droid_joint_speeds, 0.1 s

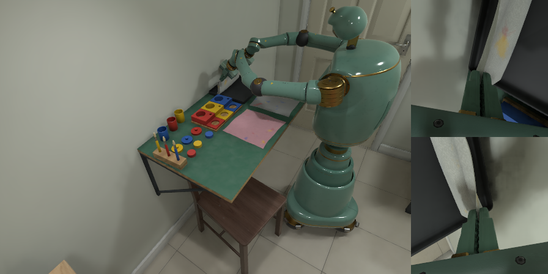R joints 101 12 -95 56 -132 74 -61, 727 -99 1061, 59 0 -81, 81 1 59, 2. L joints 88 9 -66 55 71 -89 -21, 729 94 1063, 60 0 -80, -80 0 -60, 2. Torso joints 337. Base. Camera -110 1219 1782, 52 -55 -65, -79 -61 -12

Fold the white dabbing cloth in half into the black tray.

[-0.02, 0.21, -0.08, 0.51, -0.19, 0.02, 0.36, 1.00, -0.16, 0.21, -0.05, 0.53, -0.07, -0.12, 0.33, 0.99, 0.000, 0.000, 0.000, 0.00]
